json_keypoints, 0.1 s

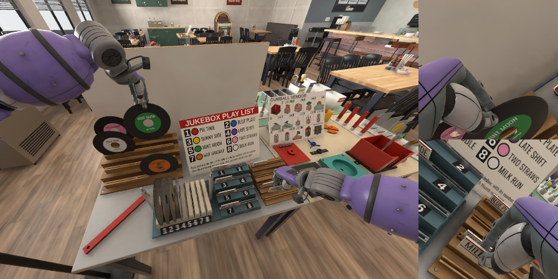R 468 -246 104, 3 -6 -100, 92 40 1, 0, tips 15 41 124, 21 54 125, 3 53 125, -12 52 121. L 578 294 391, 0 0 -100, -95 -30 0, 0, tips 15 -42 124, 20 -55 125, 4 -53 125, -13 -51 121. Base. Head 6 42. Camera 142 8 640, 73 8 -67, 11 -99 0
{"right": {"points": [464.0, -239.3, 223.3, 458.9, -250.2, 103.5, 477.2, -242.2, 103.7], "thumb": [15.4, 40.6, 124.3], "index": [21.1, 54.5, 125.2], "middle": [3.4, 52.8, 125.3], "ring": [-11.9, 51.7, 121.2]}, "left": {"points": [577.5, 294.0, 510.6, 568.5, 290.8, 390.6, 587.6, 296.7, 390.6], "thumb": [15.2, -41.9, 124.1], "index": [20.3, -54.7, 125.1], "middle": [4.0, -53.3, 124.7], "ring": [-12.9, -51.4, 121.1]}, "base": [0.0, 0.0, 0.000], "head": [0.107, 0.739]}

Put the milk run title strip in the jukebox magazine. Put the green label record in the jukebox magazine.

{"right": {"points": [445.1, -185.4, 223.0, 442.8, -199.3, 103.4, 460.9, -190.7, 103.8], "thumb": [16.0, 54.2, 119.4], "index": [20.5, 46.3, 122.1], "middle": [3.9, 48.4, 123.2], "ring": [-11.7, 50.5, 120.7]}, "left": {"points": [549.9, 272.1, 525.6, 541.4, 271.0, 405.5, 561.3, 272.5, 405.7], "thumb": [17.0, -57.0, 118.2], "index": [20.0, -46.7, 122.1], "middle": [4.3, -49.9, 123.2], "ring": [-12.0, -50.6, 121.0]}, "base": [-0.1, 0.0, 0.000], "head": [0.106, 0.738]}
